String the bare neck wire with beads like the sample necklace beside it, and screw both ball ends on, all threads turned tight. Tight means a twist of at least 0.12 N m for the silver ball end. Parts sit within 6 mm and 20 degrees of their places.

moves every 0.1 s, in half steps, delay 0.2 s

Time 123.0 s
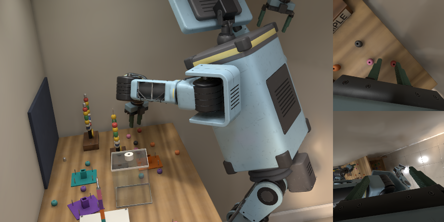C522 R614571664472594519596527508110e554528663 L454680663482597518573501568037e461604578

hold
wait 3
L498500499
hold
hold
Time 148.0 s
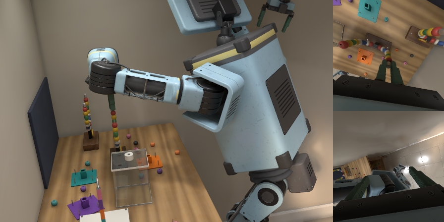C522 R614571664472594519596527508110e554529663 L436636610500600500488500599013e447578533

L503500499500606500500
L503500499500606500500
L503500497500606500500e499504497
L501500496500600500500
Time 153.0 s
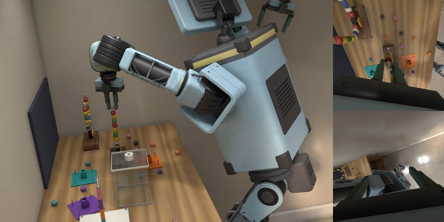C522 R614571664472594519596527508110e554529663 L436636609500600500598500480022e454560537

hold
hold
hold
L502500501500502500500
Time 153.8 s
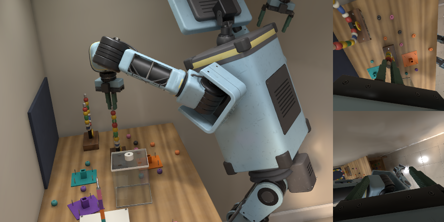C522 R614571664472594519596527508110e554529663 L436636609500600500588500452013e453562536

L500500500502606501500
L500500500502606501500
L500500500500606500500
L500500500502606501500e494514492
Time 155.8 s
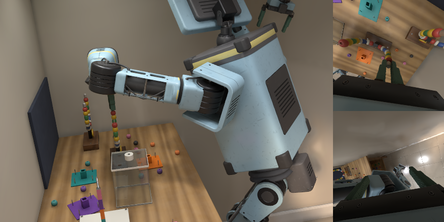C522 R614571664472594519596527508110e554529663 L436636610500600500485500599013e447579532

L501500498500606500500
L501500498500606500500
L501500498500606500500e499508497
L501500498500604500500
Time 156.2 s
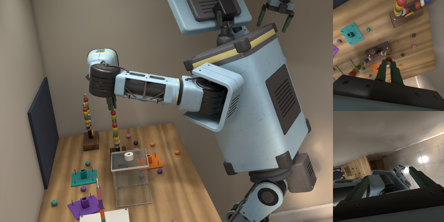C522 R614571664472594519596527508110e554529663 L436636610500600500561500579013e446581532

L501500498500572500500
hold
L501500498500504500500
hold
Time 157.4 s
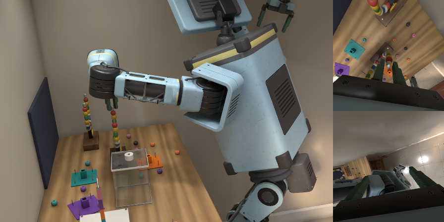C522 R614571664472594519596527508110e554529663 L436636609500600500563500578022e446581532

L500500500500394500500e504484501
L499500502500394500500
L500498500500394500500
L500502500500394500500
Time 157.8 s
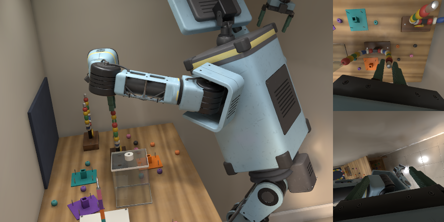C522 R614571664472594519596527508110e554529663 L436635609500600500487500599022e447578532

L500500500500394500500e504484499
L500500500501392498500
L500498500500392500500
L500502500500394500500
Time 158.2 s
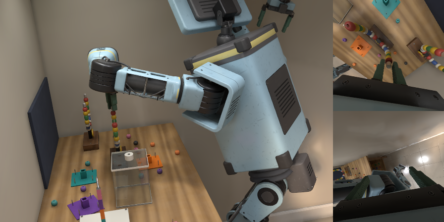C522 R614571664472594519596527508110e554529663 L436635609500600500419500559022e448576533

L502498501500394500500e504484501
L500500500500394500500
L500500500500394500500
L500498500500394500500
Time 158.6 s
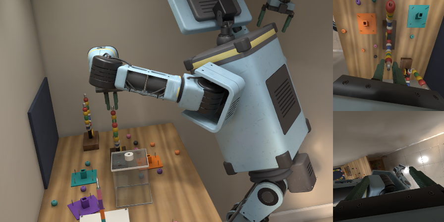C522 R614571664472594519596527508110e554529663 L436636609500600500402500482022e448573533

L500500500500394500500e507480505
L499500502500394500500
L501498503500394500500
L500502500500394500500
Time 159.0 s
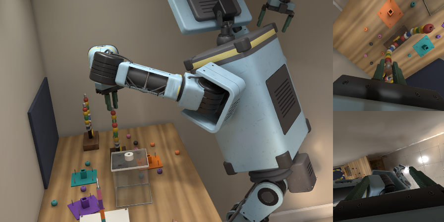C522 R614571664472594519596527508110e554529663 L436635610500600500445500416022e449570534

L500500500500392500500e508480501
L501500498501392498500
L500498500500394500500
L500498500500394500500
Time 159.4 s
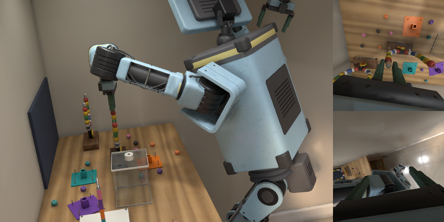C522 R614571664472594519596527508110e554529663 L436636609500600500523500403022e451566534

L500500500500394500500e511476510
L500500500501394498500
L501500503501396498500
L500500500500430500500
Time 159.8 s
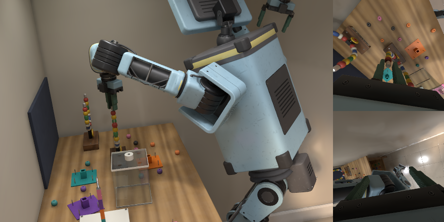C522 R614571664472594519596527508110e554529663 L436636609500600500586500450022e453562536

L500500500500472500500
hold
hold
L500500500500502500478
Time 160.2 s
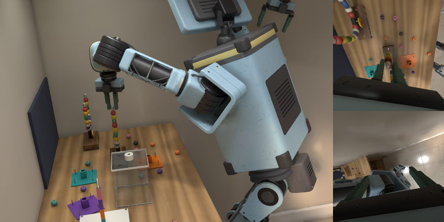C522 R614571664472594519596527508110e554529663 L436636609500600501598500480022e454560536

hold
hold
hold
L501500498498502499500
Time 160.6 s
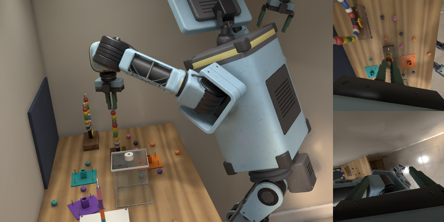C522 R614571664472594519596527508110e554529663 L436636610500600501598500479013e454560536

L501500498498536499500
L501500498500580500500
L501500498500602500500
L501500498500606500500e493514495
L500500500500606500500
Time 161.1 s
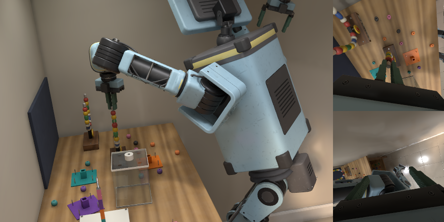C522 R614571664472594519596527508110e554529663 L436636610500600500582500443013e452563535

L500500500499606502500
L500500500500606500500
L500500500500606500500
L500500500502606501500
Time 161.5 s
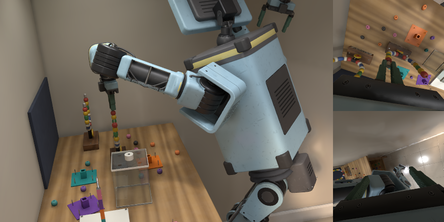C522 R614571664472594519596527508110e554529663 L436636609500600500515500401013e450567534

L500500500502608501500e494514498
L500500500500608500500
L500500500500606500500
L500500500502606501500
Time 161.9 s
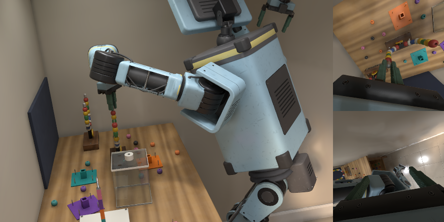C522 R614571664472594519596527508110e554529663 L436636609500600500439500421013e449571534

L500500500502606501500e497510497
L500500500500606500500
L500500500500606500500
L500500500500608500500
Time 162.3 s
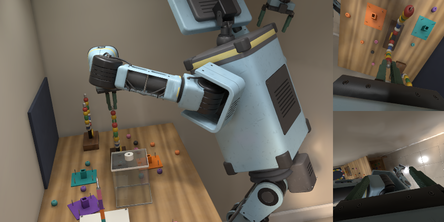C522 R614571664472594519596527508110e554529663 L436636609500600500401500490013e448574533

L500500500500608500500e497508501
L502500501500606500500
L502500501502606501500
L502500501502608501500
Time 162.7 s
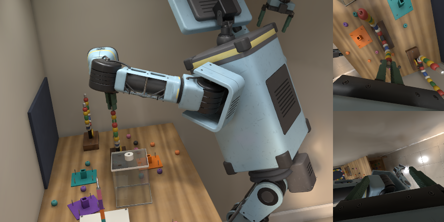C522 R614571664472594519596527508110e554529663 L436636609500600500424500565013e447577533

L503500499500608500500e498508499
L503500499500606500500
L503500499500606500500
L503500499500606500500
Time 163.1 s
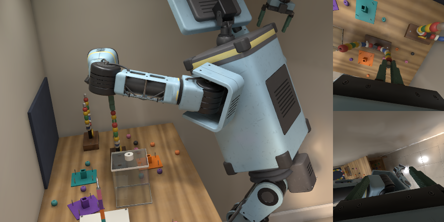C522 R614571664472594519596527508110e554529663 L436636610500600500495500600013e447579532

L503500499500608500500e498508499
L503500499498608499500
L501500496498604499500
L501500496500570500500
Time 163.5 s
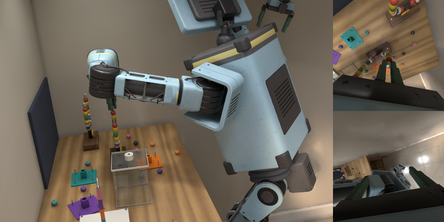C522 R614571664472594519596527508110e554529663 L436636610500600501569500572013e446582532

hold
L501500496498504499500
hold
L501500498500500500500
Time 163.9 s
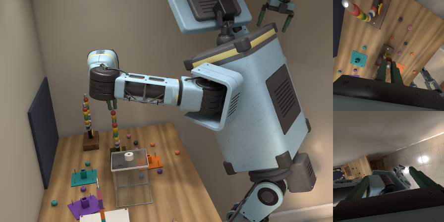C522 R614571664472594519596527508110e554529663 L436636610500600501593500538013e446583532

hold
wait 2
L500500500500500500500
hold
hold
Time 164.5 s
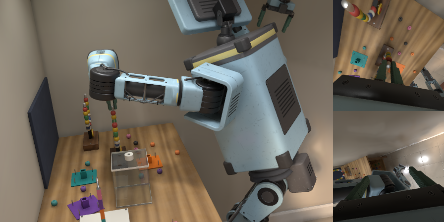C522 R614571664472594519596527508110e554529663 L436636610500600501593500537013e446583532

hold
hold
L500500500500500500510
hold
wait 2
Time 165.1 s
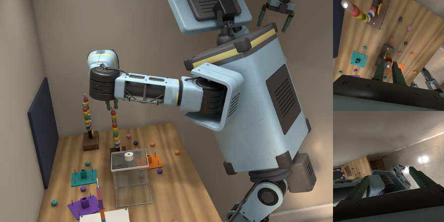C522 R614571664472594519596527508110e554529663 L436636610500600501593500537023e446583532

L501500498500478500500
L501500498498436499500
L501500498498404499500
L500500500500394500500e502490501
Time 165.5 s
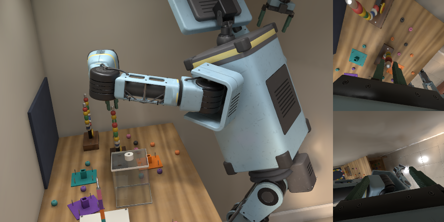C522 R614571664472594519596527508110e554529663 L436636610500600500582500557023e446583532

L500500500500392500500
L501500498500392500500
L500500500500392500500e503488499
L500498500500392500500
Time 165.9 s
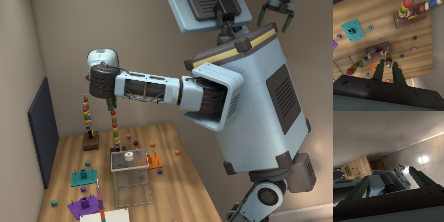C522 R614571664472594519596527508110e554529663 L436636609500600500515500599023e446581532

L500500500500392500500
L500500500502394501500
L500500500500394500500e503488497
L500500500500392500500
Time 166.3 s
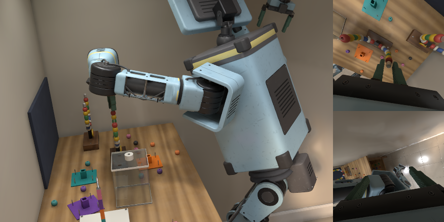C522 R614571664472594519596527508110e554529663 L436636609500600500438500579023e447579532

L499500502500392500500
L500500500500392500500e504484499
L500498500500414500500
L500500500500456500500
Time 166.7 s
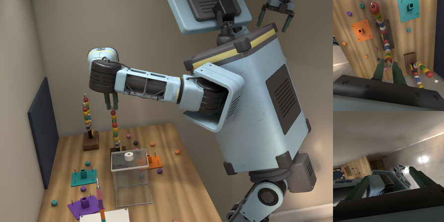C522 R614571664472594519596527508110e554529663 L436636609500600500400500509023e447576533

hold
L500500500
hold
L500500500500500500477
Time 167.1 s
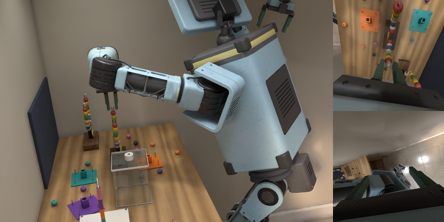C522 R614571664472594519596527508110e554529663 L436636609500600500401500489023e448575533

hold
L500500500
hold
L500500500500514500500
L500500500500542500500
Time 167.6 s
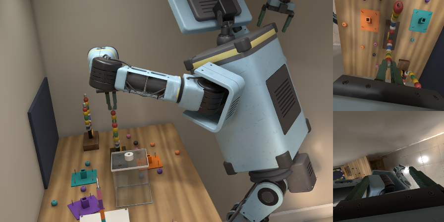C522 R614571664472594519596527508110e554529663 L436636609500600500401500489013e448575533

L500500500500558500500
L500500500500552500500
L500500500500544500500
L500500500500540500500
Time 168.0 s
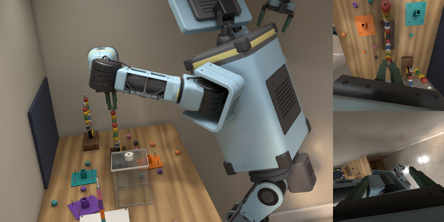C522 R614571664472594519596527508110e554529663 L436636610500600500402500520013e447577533

L500500500500540500500
L500500500500540500500e501498498
L500500500500538500500
L501500498500538500500
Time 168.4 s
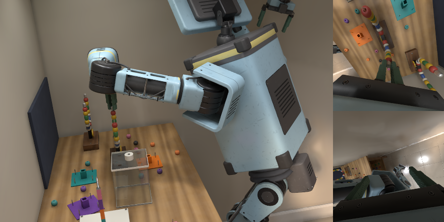C522 R614571664472594519596527508110e554529663 L436636610500600500413500549013e447577533

L501500498500540500500
L501500498500540500500
L500500500500540500500
L501500498500540500500
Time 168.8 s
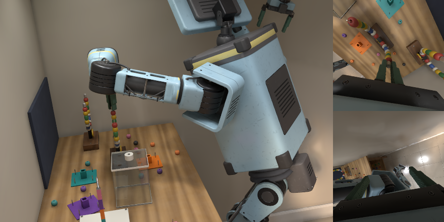C522 R614571664472594519596527508110e554529663 L436636610500600500432500573013e447578532

L501500498500534500500
L503500499500524500500
L503500499500516500500
L503500499500514500500
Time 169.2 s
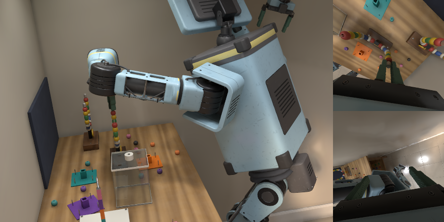C522 R614571664472594519596527508110e554529663 L436636610500600500453500588013e447580532

L503500499498514499500
L503500499498514499500
L503500499501514498500
L503500499501512498500
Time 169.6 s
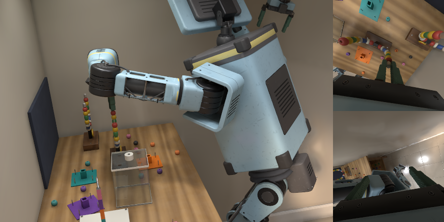C522 R614571664472594519596527508110e554529663 L436636610500600500464500593013e446580532

L503500499500512500500e501494503
L503500499500514500500
L501500498498514499500
L501500498498514499500
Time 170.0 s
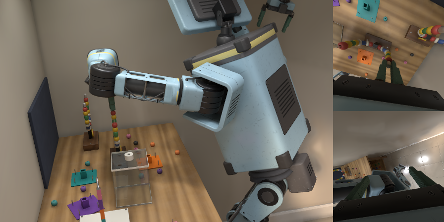C522 R614571664472594519596527508110e554529663 L436636610500600501473499596013e447579532

L500500500500498500500
hold
hold
hold
